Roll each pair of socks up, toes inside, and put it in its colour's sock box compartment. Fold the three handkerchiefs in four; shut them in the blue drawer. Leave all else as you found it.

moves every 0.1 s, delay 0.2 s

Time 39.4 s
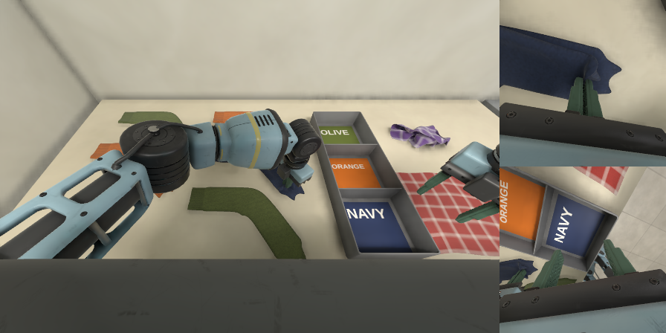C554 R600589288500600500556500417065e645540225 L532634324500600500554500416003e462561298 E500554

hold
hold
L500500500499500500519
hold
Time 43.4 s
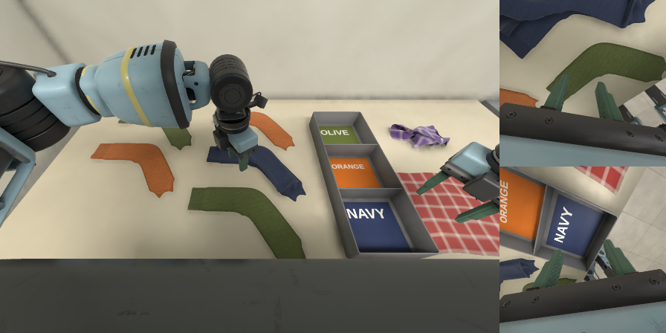C554 R600589288500600500556500417065e645540225 L488596321500600500554500416043e413539301 E500554

L458493498
L458494498
L458494498
L457494498
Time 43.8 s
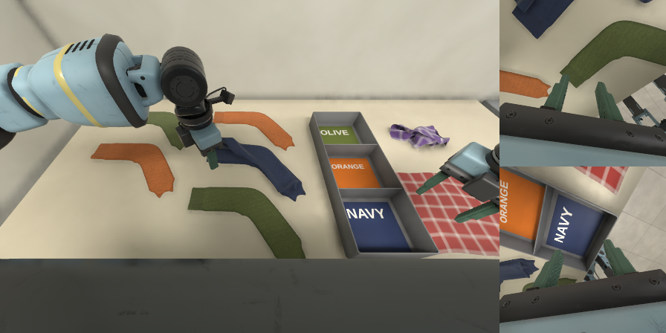C554 R600590288500600500556500417065e645540225 L470594321500600500554500416043e397538294 E500554

L456494499e468496477
L456495499e468497475
L456496498e472498475
L456497498
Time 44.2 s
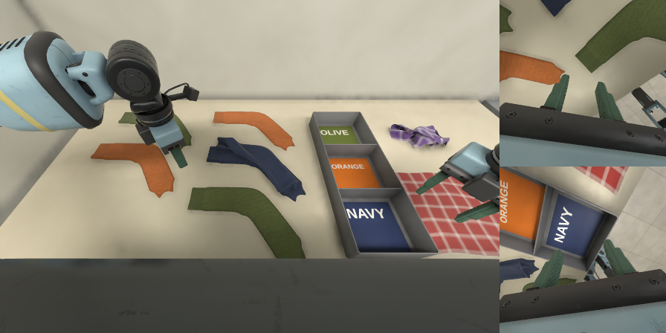C554 R600589288500600500556500417065e645540225 L451591320500600500554500416043e382537285 E500554

L455496499
L454498498
L456498498
L464500499
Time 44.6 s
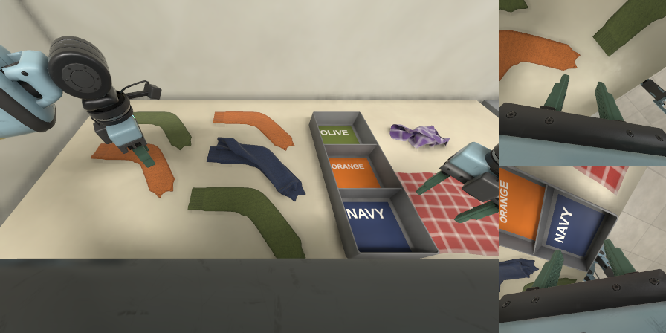C554 R600590288500600500556500417065e645540225 L434590320501600500554499416043e373537276 E500554

L473500500
L486500500
hold
hold
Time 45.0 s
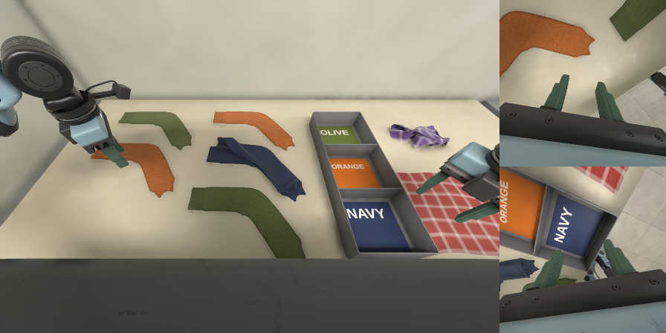C554 R600590288500600500556500417065e645540225 L420590320501600499554499416043e365539265 E500554

hold
hold
L507500507501496500500
L516501515503492499500e509496514
